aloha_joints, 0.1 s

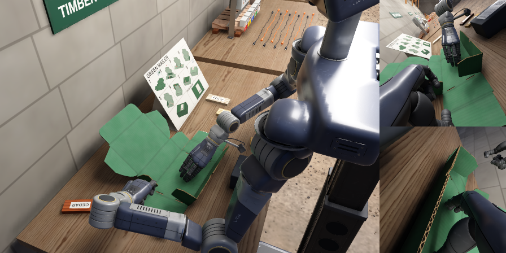R joints 64 44 -122 102 35 -32 -35, 392 -39 861, 44 -1 -90, 7 100 3, 96, tips 9 -13 122, 16 105 124, 4 103 125, -13 105 122, -28 103 103. L joints 46 30 -27 75 69 -110 -90, 435 232 956, 2 -29 -96, -3 96 -29, 27, tips 16 -18 106, 16 -76 107, 6 -44 74, -10 -40 66, -21 -39 60. Torso joints 686. Base. Camera 50 733 1767, 33 -70 -63, -91 -42 -1
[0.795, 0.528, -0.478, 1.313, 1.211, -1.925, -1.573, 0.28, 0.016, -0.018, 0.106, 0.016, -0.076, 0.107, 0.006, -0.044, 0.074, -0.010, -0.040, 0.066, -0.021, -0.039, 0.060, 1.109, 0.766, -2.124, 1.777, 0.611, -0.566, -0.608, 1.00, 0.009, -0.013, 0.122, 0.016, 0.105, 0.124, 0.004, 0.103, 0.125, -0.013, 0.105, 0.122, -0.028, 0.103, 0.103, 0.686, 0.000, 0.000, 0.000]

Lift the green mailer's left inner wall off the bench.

[0.799, 0.545, -0.532, 1.231, 1.092, -1.893, -1.696, 0.28, 0.016, -0.018, 0.106, 0.016, -0.076, 0.107, 0.006, -0.044, 0.074, -0.010, -0.040, 0.067, -0.021, -0.039, 0.059, 1.084, 0.761, -2.118, 1.737, 0.618, -0.572, -0.614, 0.90, 0.015, -0.005, 0.125, 0.021, 0.102, 0.126, 0.004, 0.103, 0.125, -0.013, 0.105, 0.122, -0.028, 0.102, 0.104, 0.685, 0.000, 0.000, 0.000]
